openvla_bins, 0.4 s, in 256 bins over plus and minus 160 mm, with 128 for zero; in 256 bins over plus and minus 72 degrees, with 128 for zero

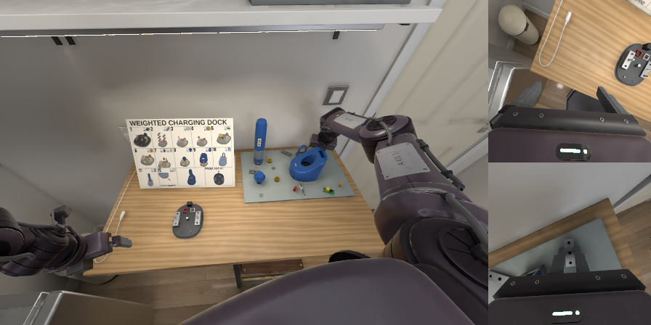R 376 -59 918, 9 39 92, 96 20 -18, 19. L -389 251 495, -10 48 87, 92 -30 26, 110. Base. Camera 673, 0 -66 -75

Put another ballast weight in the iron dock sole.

120 105 100 128 128 127 0 128 128 128 128 128 128 255 128 128 128
